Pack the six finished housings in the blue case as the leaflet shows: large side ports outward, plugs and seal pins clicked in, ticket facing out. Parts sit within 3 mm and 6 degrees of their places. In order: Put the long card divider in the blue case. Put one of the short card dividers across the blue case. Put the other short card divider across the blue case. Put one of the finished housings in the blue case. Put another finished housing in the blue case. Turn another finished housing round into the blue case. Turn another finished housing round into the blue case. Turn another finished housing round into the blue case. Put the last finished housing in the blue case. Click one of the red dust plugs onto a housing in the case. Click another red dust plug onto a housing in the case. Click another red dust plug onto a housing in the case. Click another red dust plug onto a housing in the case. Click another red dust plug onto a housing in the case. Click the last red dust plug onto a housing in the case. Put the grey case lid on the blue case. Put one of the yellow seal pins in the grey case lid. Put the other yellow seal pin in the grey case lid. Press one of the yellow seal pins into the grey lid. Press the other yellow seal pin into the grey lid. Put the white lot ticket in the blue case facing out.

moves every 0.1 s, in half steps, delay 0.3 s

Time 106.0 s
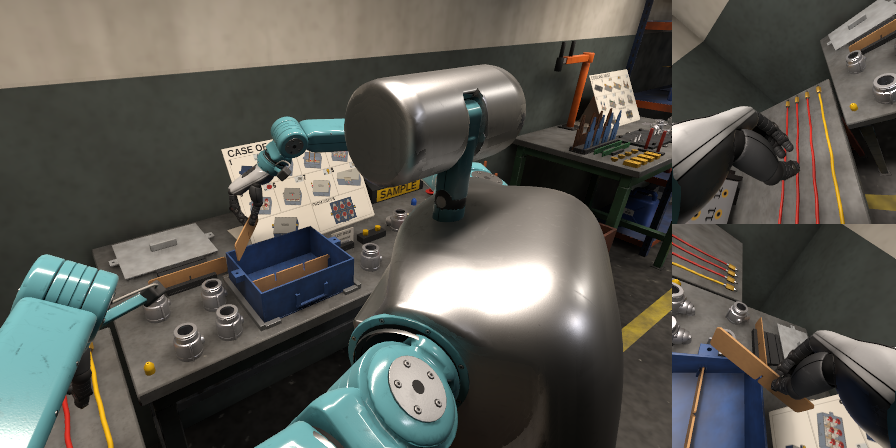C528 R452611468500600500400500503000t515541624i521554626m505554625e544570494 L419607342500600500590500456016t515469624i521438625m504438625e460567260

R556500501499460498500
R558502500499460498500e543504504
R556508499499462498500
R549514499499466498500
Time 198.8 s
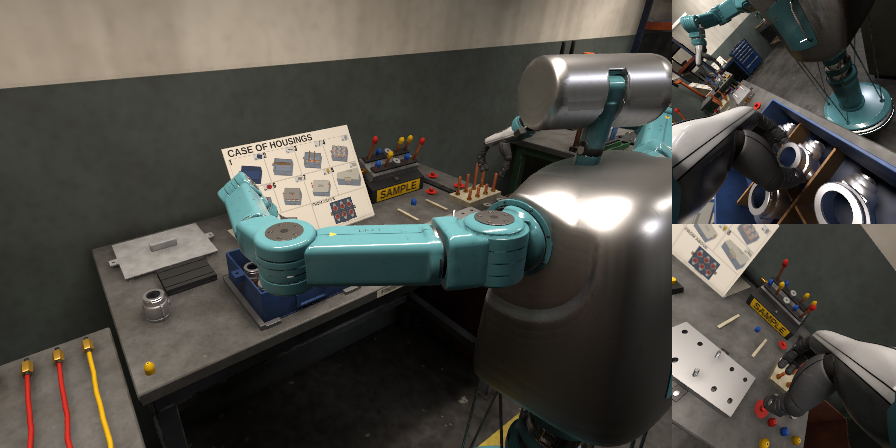C528 R616608541500600499443501582045t515516624i521577626m504576625e703563510 L479635451501600497406500466036t515480624i521429626m503430625e483584384

L500502500t501488498i499509498m501503499
L500500500t499500500i500501500m500501500
Lt500501500i500499500m500499500
Lt500501500i500498500m500498500
L499500498t500501500i500498500m500497500
L499496498t500502500i500497500m500497500
L500484500t500503500i500497500m500496500
L498470501i500497500
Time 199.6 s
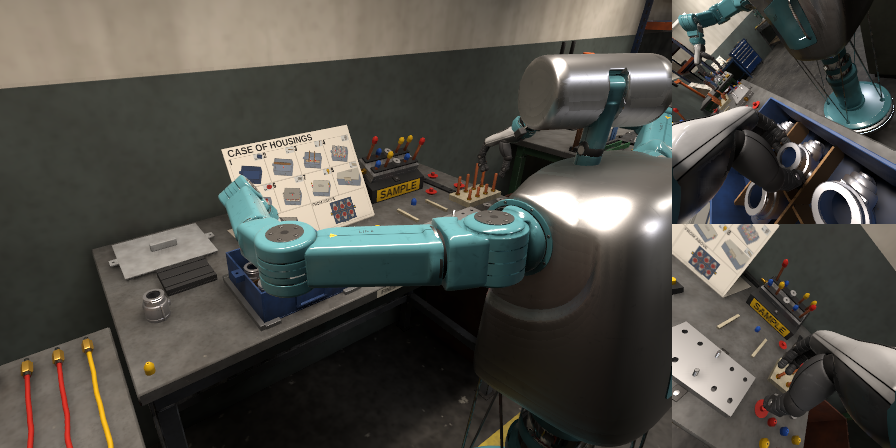C528 R616608541500600499443501582045t515516624i521577626m504576625e703563510 L479636451501600497406500466040t515482624i521427626m503429625e483584384

L490460497500492500500t500507500i500492500m500492500
L481458495500480500500t500505500m500492500
L471464492500470500500
L464474491500464500500m501497500
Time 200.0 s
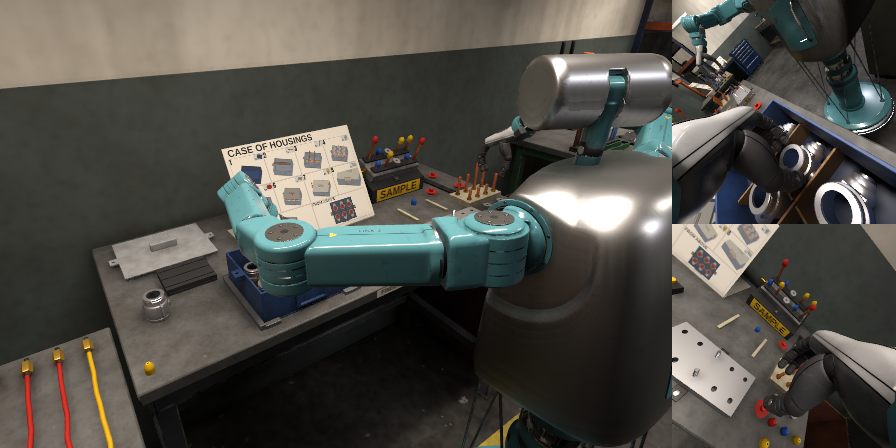C528 R616608541500600499443501582045t515516624i521577626m504576625e703563510 L479632451501600497406500466046t515485624i521424626m503424625e483584384

L461482490501462502500
L461488488501462502500
L461488488501462502500e502488473
L461490490498462501500
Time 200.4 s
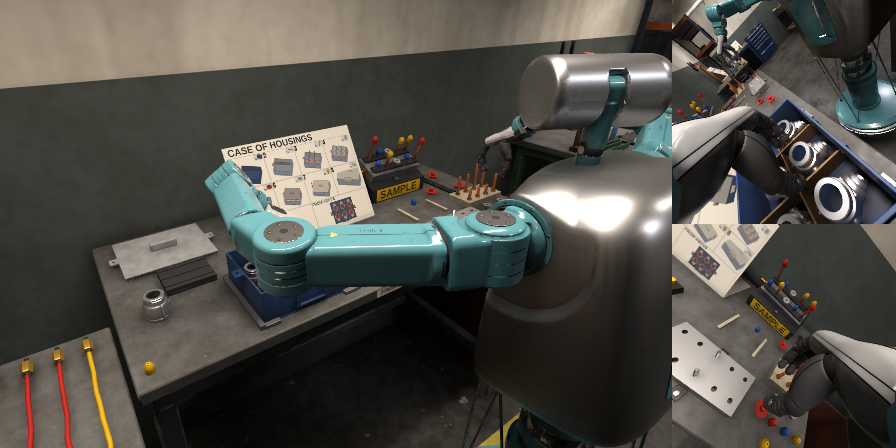C528 R616608540500600499443501582045t515516624i521577626m504576625e703563510 L473625449502600498414500448058t515489624i521417626m504417625e483581380

L463490489500460500500
L461494490501460502500
L461492490501462502500
L461492490501462502500
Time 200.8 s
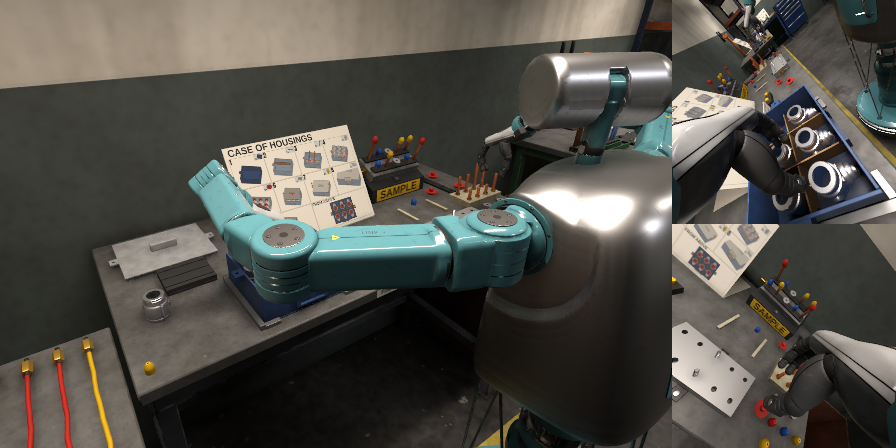C528 R616608540500600499443501582045t515516624i521577626m504576625e703563510 L465622447501600498432499427058t515490624i521417626m504417625e484579374

L461494490501462502500
L461494488499462503500
L463494489500462500500
L463496489500462500500
